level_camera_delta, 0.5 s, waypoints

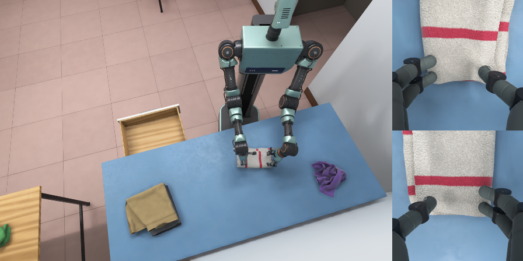R 275 1433 426, 23 97 4, -4 5 -100, 53, tips 0 -36 145, 12 34 147, -12 35 147. L 446 1432 418, -22 97 7, 6 -5 100, 52, tips 0 35 145, 12 -34 147, -12 -34 147. Base. Camera 2301, -3 91 40, 100 4 0

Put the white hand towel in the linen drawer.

R501498504500500500499t500500500i500500500m500500500 L500498504500500500499t500500500i500500500m500500500 B552499501
